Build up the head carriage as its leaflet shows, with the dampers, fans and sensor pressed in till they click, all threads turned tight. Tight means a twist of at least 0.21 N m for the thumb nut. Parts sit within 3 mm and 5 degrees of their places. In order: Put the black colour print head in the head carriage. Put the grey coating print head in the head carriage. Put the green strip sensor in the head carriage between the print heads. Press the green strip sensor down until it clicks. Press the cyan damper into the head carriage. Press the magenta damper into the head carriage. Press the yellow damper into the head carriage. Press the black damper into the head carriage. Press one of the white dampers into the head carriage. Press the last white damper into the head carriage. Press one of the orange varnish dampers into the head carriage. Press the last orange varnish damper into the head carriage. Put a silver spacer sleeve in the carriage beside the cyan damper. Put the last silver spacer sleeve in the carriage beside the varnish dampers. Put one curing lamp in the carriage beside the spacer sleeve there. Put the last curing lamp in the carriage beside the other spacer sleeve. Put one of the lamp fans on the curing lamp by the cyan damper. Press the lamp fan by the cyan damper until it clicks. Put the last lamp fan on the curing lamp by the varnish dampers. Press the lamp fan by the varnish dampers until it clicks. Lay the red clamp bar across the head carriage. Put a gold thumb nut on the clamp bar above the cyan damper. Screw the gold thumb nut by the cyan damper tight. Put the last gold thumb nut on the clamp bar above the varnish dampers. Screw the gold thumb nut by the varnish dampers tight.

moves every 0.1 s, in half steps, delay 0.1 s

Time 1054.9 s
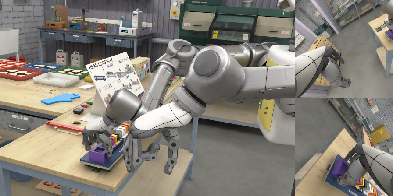C518 R464624475510597523408500539034t513515634i517580635m507549567r489547560e531549527 L504581386500600500600500505037t513486634i516412636m507453580r489457571e610517349

R502504502t497527495
R502502502t497527495
Rt497528495
Rt497527495
Rt497527495
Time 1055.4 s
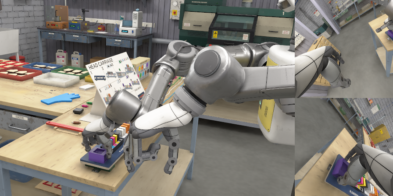C518 R464624475510597523408500539034t513514634i517580635m507549567r489547560e531550526 L504581386500600500600500505037t513486634i516412636m507453580r489457571e610517349

Rt498515498i502486498 Lt500499500i500501500
R504500502t500502500i500499500 Lt500495500i500507499r500500499
R504498502t500499500i500501500 Lt500501500i500501500r500500501
Lt500500501i500499500r500500501
Rt500499500i500500499 Lt500502500r500500501
Rt500499500i500501500
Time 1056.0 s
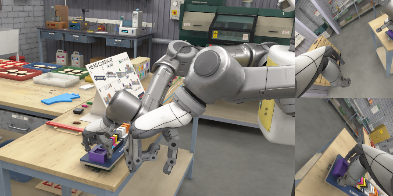C518 R464624475510597523408500539037t512513634i517583635m507549567r489547560e531550526 L504581386500600500600500505036t513486634i516414635m507453580r489457572e610517349

R504492502t499496500i500504500
R504476502t499494500i500510501m500499505r500498505e502482496
R509462515t500497500i500508500m500498508
R520454543t500501500m500499509r500499506
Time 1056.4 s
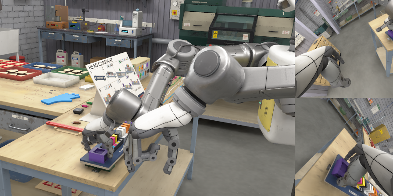C518 R464621475510597523408500539044t512508634i517589636m507548570r489546563e531546528 L504581386500600500600500505036t513486634i516413635m507453580r489457572e610516349

R532456576498500500500m500499507r500499506
R541456600496500502500m500500505r500499505e490446620
R546458615494500502500r500499504e499444632
R550458621494500500500
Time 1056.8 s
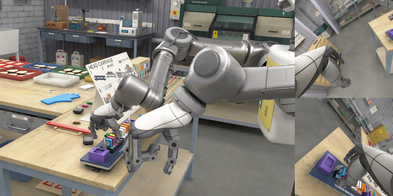C518 R471613491508597521408499539043t512510634i517592635m507547579r489544570e529535552 L504581386500600500600500505036t513486634i516413635m507453580r489457572e610517349

R552462621494502500500
R552466621494502500500e529466632
R550468621494500500500e539466626
R550466623494500502500e549470625
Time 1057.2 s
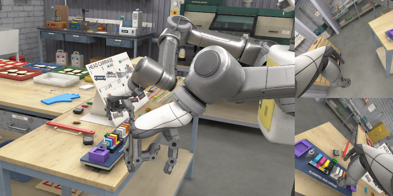C518 R481605515506598516408499539043t512510634i517592635m507547580r489544571e535527581 L504581386500600500600500505036t513486634i516413635m507453580r489457572e610517349

R552468623494502502500e559476625
R552470623494502500500e570480620
R550470623494500500500e580482614
R550470621494500502500e592486615
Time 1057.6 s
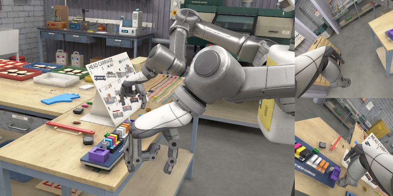C518 R492599540504599511408500539043t512510634i517592635m507547580r489544571e550522607 L504581386500600500600500505036t513486634i516413635m507453580r489457572e610517349

R552472623494500502500e602490610
R552474623494500502500e613494600
R552474623494500502500e621496591
R552476621494500502500e630498581
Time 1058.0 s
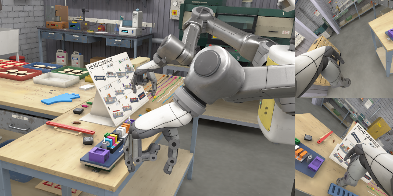C518 R502593565502600506408499539043t512510634i517592635m507547580r489544571e574520629 L504581386500600500600500505036t513486634i516413635m507453580r489457572e610517349

R550476621494502502500e633502569
R550478621494502502500e637504557
R550482619494500502500e636504543
R546486611496500502500
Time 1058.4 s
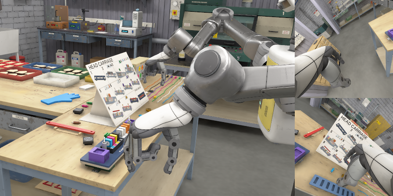C518 R512589590501600502408500539043t512510634i517592635m507547580r489544571e604521641 L504581386500600500600500505036t513486634i516413635m507453580r489457572e610517349

R539492592
R529500566
R516506539500500500500
R507504516
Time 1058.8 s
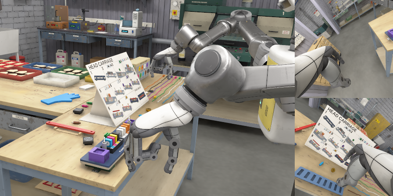C518 R519588607500600500408500539043t512510634i517592635m507547580r489544571e619522644 L505580386500600500600500505036t513486634i516413635m507453580r489457572e610517349

hold
hold
hold
hold
hold
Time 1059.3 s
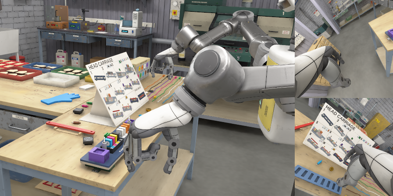C518 R520588608500600500408500539043t512510634i517592635m507547580r489544571e620522644 L504581386500600500600500505036t513486634i516413635m507453580r489457572e610517349

R500500498 L504498500
hold
hold
hold
B501500498
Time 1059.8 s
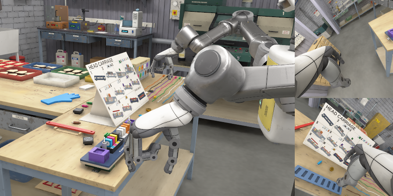C518 R519589608500600500408500539043t512510634i517592635m507547580r489544571e620522644 L505581386500600500600500505036t513486634i516413635m507453580r489457572e610517349

B504501490
B509502477
R500500500 B514502464
B519503452
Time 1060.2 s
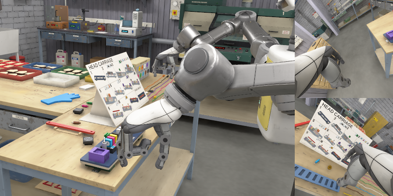C518 R524588615500600500410500544043t512510634i517592635m507547580r489544571e625522645 L496580394500600500600500499036t513486634i516413635m507453580r489457572e598517351

B523503442
B526504434
B529504428
B530504423
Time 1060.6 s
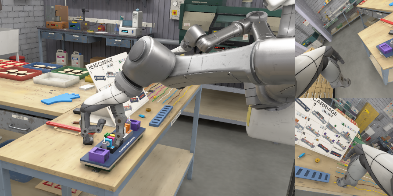C518 R538589634500600500420500560043t512510634i517592635m507547580r489544571e643522645 L469581423500600500598500480036t513486634i516413635m507453580r489457572e562517361

B531503420
B531503421
B531504423
B528504428
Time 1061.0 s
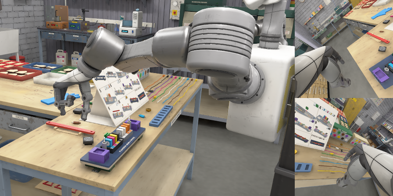C518 R560589654500600500436500577043t512510634i517592635m507547580r489544571e666522640 L445581464500600500591500458036t513486634i516413635m507453580r489457572e521517383

B525503436
B522503444
B518503454
B513502465
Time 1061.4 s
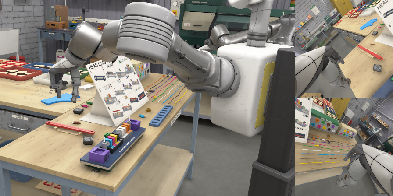C518 R579589665500600500450500587043t512510634i517592635m507547580r489544571e681522633 L434581497500600500583500444036t513486634i516413635m507453580r489457572e495517404

B508501479
hold
hold
hold
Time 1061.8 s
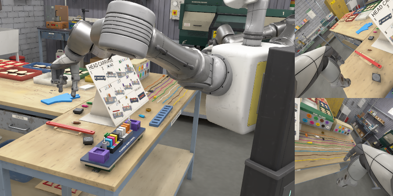C518 R584589667500600500453500588043t512510634i517592635m507547580r489544571e684522632 L432580505500600500581500441036t513486634i516413635m507453580r489457572e490517409

hold
hold
hold
hold
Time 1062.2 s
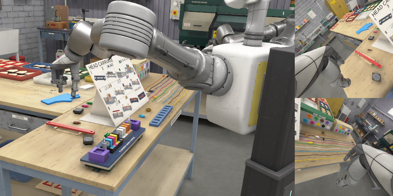C518 R583589667500600500453500588043t512510634i517592635m507547580r489544571e684522632 L432581505500600500581500441036t513486634i516413635m507453580r489457572e490517409

hold
L510504505500502500500
L515510511500506500500
L517520513500520500500
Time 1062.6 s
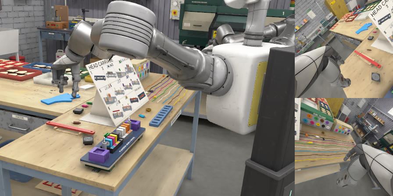C518 R584589667500600500453500588043t512510634i517592635m507547580r489544571e684522632 L434582506500600500579500439036t513486634i516413635m507453580r489457572e490517409

L515530511500536500500
L515534511500550500500
L516536509500558500500
L515536511502562500500
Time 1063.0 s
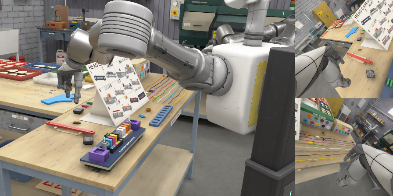C518 R584589667500600500453500588043t512510634i517592635m507547580r489544571e684522632 L437589508500600499555499417036t513486634i516413635m507453580r489457572e488517410

L515536511502564500500
L515536511500564500500
L515536511500564500500
L515536511500564500500
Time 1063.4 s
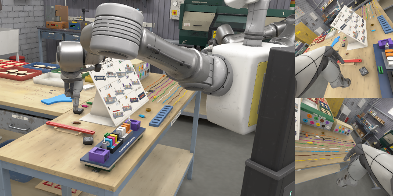C518 R584589667500600500453500588043t512510634i517592635m507547580r489544571e684522632 L440597511500600500512500401036t513486634i516413635m507453580r489457572e482519414

L514536509500564500500
L516536509500564500500
L515536511500564500500
L514538509498564500500
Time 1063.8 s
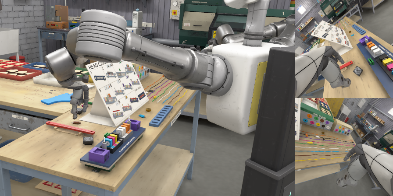C518 R583589667500600500453500588043t512510634i517592635m507547580r489544571e684522632 L442605513500600501467500406036t513486634i516413635m507453580r489457572e473522421

L514538509498564500500
L514538509500564500500
L514538509500562500500
L514538509500562500500
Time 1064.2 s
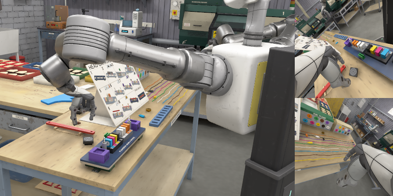C518 R583589667500600500453500588043t512510634i517592635m507547580r489544571e684522632 L445613515500600500428500430036t513486634i516413635m507453580r489457572e463526432

L514538509500562500500e454518566
L514540509498558500500
L512542509498550502500
L510544507500532500500
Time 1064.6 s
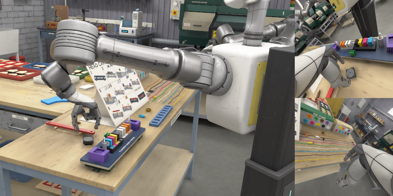C518 R583589667500600500453500588043t512510634i517592635m507547580r489544571e684522632 L447622517500600500406500465036t513486634i516413635m507453580r489457572e455530444

L508538504500514500500
L506522500
L502506500
hold
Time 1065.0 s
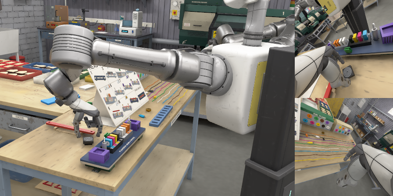C518 R583589667500600500453500588043t512510634i517592635m507547580r489544571e684522632 L448628518500600500404500471036t513486634i516413635m507453580r489457572e453533447

hold
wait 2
L500508498t501496500i500503500
L498518498t501495500i500505500
L498522498
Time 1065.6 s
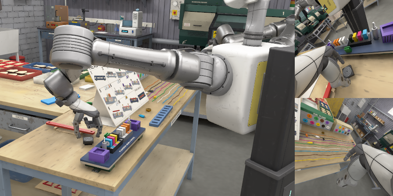C518 R584589667500600500453500588043t512510634i517592635m507547580r489544571e684522632 L448630518500600500404500471032t513483634i516416635m507453580r489457572e452534448

L500518500i500505500
Lt500498500i500505500
Li500505500
Lt501497500i500505500
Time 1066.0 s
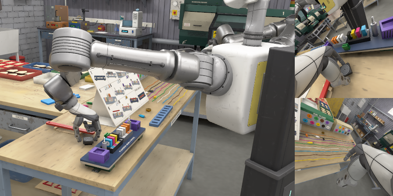C518 R583589667500600500453500588043t512510634i517592635m507547580r489544571e684522632 L447632518500600500404500471027t514480634i517421635m507453580r489457572e452535449

L502498498t501497500i500505500
Lt501497500i500505500
Lt500501500i499500500
Lt500493499i500508498m500500499r500500498
Lt501484497i502516496m500500497r500500497
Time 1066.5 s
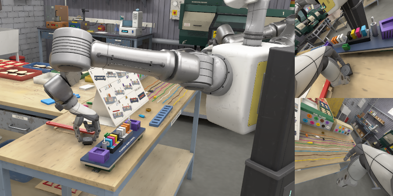C518 R584589667500600500453500588043t512510634i517592635m507547580r489544571e684522632 L447632518500600500404500471024t514479634i516424636m507453580r489457572e452535449

Lt502477495i504522493m500500496r500500497
Lt501477495i503521494r500500497
L502496498t502477494i503522493m500500497r500500497
L502486496t502477494m500500497r500500497
